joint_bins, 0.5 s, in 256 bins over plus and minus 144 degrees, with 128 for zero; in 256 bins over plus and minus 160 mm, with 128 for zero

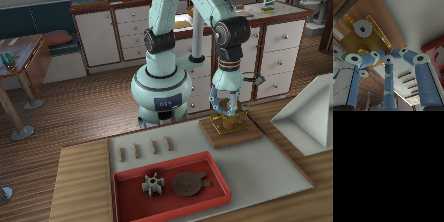R joints -12 19 95 -2 57 77, 477 103 134, 0 0 -100, 44 -90 0, 18, tips 0 -17 146, 16 6 146, -14 10 146. Torso joints 248. Base. Camera 1073 -208 593, -81 15 -56, 24 97 -8

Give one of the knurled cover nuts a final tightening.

128 128 128 128 128 178 4 128 128 128 128 129 128 126 124 127 128 128 128 128
